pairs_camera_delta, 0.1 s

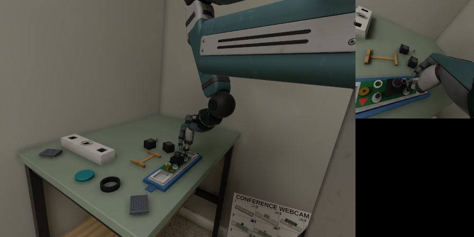R 17 113 658, -28 93 25, -33 -33 88, 7, tips 15 31 125, 15 62 125, 6 43 74. Base. Camera 1133, 8 -96 -26

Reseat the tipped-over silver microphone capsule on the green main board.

position x=+0 y=+3 z=+1 grip=+1 thumb thumb_x=+0 thumb_y=+0 thumb_z=-1 index index_x=+0 index_y=+0 index_z=+0 middle middle_x=+0 middle_y=+0 middle_z=-1 | base forward=+0 left=+0 turn_left=+0.0
